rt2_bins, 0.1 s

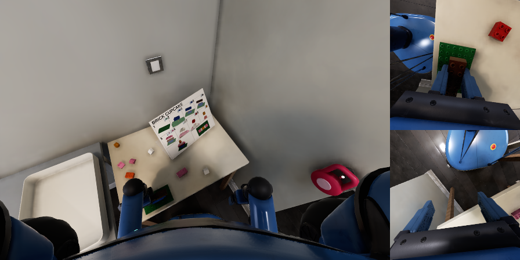R 215 -224 169, 0 0 -100, 0 100 0, 94. L 266 227 75, 0 0 -100, 91 41 0, 31. Base. Camera 102 -4 904, 58 -3 -82, -6 -100 0

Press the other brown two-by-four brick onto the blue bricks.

0 128 128 128 128 128 128 0 128 128 126 128 128 128 254 128 128 128
